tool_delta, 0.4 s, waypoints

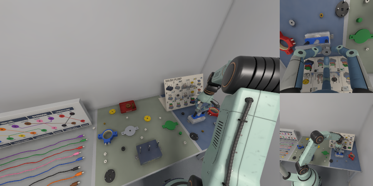R 447 537 467, 0 100 -1, -95 0 31, 30, tips 0 -23 147, 20 12 146, -19 12 147. Base. Camera 700, 0 64 77, 100 0 0

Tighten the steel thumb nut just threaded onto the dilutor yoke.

R500500504500499397499t500501500i500500500m500500500 B500500500
